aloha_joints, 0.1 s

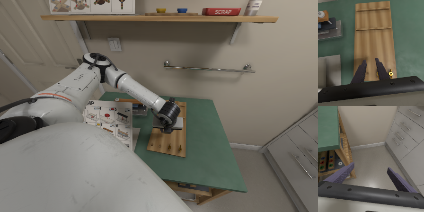R joints -30 18 20 121 -140 52 -21, 395 -357 789, 70 12 -71, 17 -99 0, 128. L joints 92 51 -115 125 -123 80 119, 421 260 876, 29 23 -93, 60 -80 -1, 35. Torso joints 401. Base. Head 42 42. Camera 132 56 1377, 55 50 -67, 67 -74 0
[1.599, 0.883, -2.009, 2.177, -2.150, 1.395, 2.071, 0.27, -0.529, 0.313, 0.347, 2.109, -2.446, 0.916, -0.371, 1.00, 0.401, 0.000, 0.000, 0.000, 0.734, 0.733]

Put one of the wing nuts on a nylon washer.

[1.556, 0.808, -2.012, 2.193, -2.143, 1.353, 2.083, 0.27, -0.529, 0.313, 0.346, 2.108, -2.446, 0.914, -0.372, 1.00, 0.402, 0.000, 0.000, 0.000, 0.732, 0.733]
